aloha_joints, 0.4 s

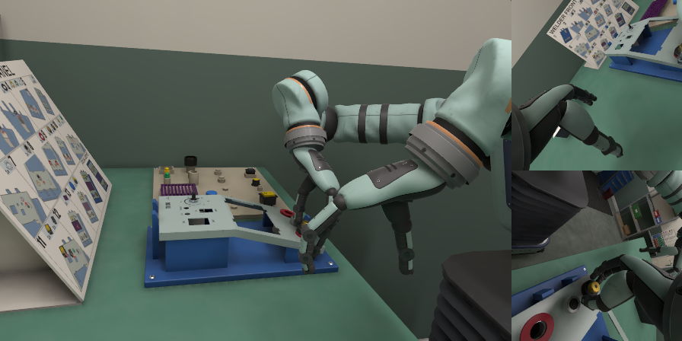R joints 83 56 -46 111 128 -91 -24, 493 -68 49, 25 3 -97, -44 89 -9, 31, tips 13 18 104, 21 61 105, 6 62 105. L joints 120 76 -83 132 98 -87 105, 504 133 103, 0 0 -100, -99 15 0, 81, tips 13 10 103, 17 -88 105, 3 -88 105. Torso joints 102. Base. Camera 661 447 294, -15 -94 -29, -99 13 7
[2.101, 1.331, -1.441, 2.308, 1.704, -1.518, 1.839, 1.00, 0.013, 0.010, 0.103, 0.017, -0.088, 0.105, 0.003, -0.088, 0.105, 1.455, 0.974, -0.797, 1.942, 2.239, -1.588, -0.415, 0.38, 0.013, 0.018, 0.104, 0.021, 0.061, 0.105, 0.006, 0.062, 0.105, 0.102, 0.000, 0.000, 0.000]

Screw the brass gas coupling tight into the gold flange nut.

[2.103, 1.331, -1.441, 2.309, 1.705, -1.518, 1.840, 1.00, 0.013, 0.010, 0.103, 0.017, -0.088, 0.105, 0.003, -0.088, 0.105, 1.655, 0.821, -0.966, 1.698, 2.645, -2.075, -0.825, 0.39, 0.013, 0.018, 0.104, 0.020, 0.062, 0.105, 0.006, 0.062, 0.105, 0.103, 0.000, 0.000, 0.000]
